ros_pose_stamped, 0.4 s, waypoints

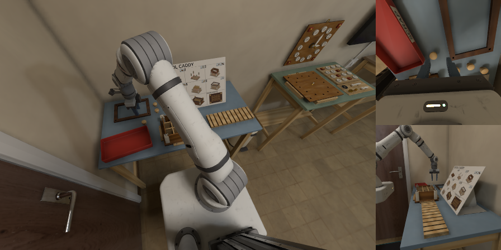R 584 286 112, -1 -1 -100, 99 -17 -1, 40. Base. Camera -7 132 738, 54 -15 -83, -26 -97 0
pose: {position: {x: 0.5836, y: 0.2856, z: 0.1118}, orientation: {x: 0.765, y: 0.644, z: -0.005, w: 0.000}}
gripper: {position: 0.0405}
base: {forward: 0.0000, left: 0.0000, turn_left: 0.000}

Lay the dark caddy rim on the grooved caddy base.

pose: {position: {x: 0.6295, y: 0.3239, z: 0.0845}, orientation: {x: 0.707, y: 0.708, z: -0.002, w: -0.004}}
